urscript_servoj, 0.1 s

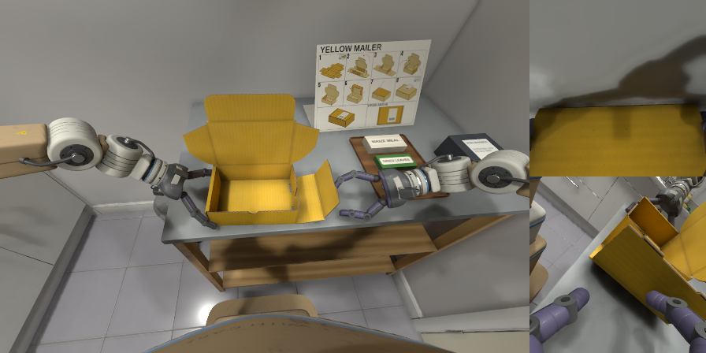R joints 73 69 -102 99 -20 44 95, 361 -222 863, 5 92 -40, 77 21 60, 53, tips 0 -35 146, 0 34 146. L joints 91 39 -112 97 -29 22 -29, 405 100 837, -4 -71 -71, 100 -5 0, 126, tips 0 79 143, 0 -79 142. Torso joints 443. Base. Head -5 52. Camera 102 -7 1305, 62 -5 -79, -8 -100 0
servoj([1.2803, 1.2040, -1.7792, 1.7333, -0.3476, 0.7604, 1.6499]) # right
rq_move(148) # right
set_thumb([0.000, -0.035, 0.146]) # right
set_index([0.000, 0.034, 0.146]) # right
servoj([1.5876, 0.6850, -1.9630, 1.6864, -0.5059, 0.3789, -0.5147]) # left
rq_move(0) # left
set_thumb([0.000, 0.079, 0.143]) # left
set_index([0.000, -0.079, 0.142]) # left
set_torso([0.443])
set_base([0.000, 0.000, 0.0000])
set_head([-0.0791, 0.9009])

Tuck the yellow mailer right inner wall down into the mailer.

servoj([1.2714, 1.1741, -1.7662, 1.7589, -0.2873, 0.7337, 1.5136]) # right
rq_move(147) # right
set_index([0.000, 0.035, 0.147]) # right
servoj([1.5873, 0.6838, -1.9630, 1.6838, -0.5068, 0.3815, -0.5132]) # left
set_thumb([0.000, 0.046, 0.151]) # left
set_index([0.000, -0.030, 0.150]) # left
set_base([0.000, 0.000, 0.0003])
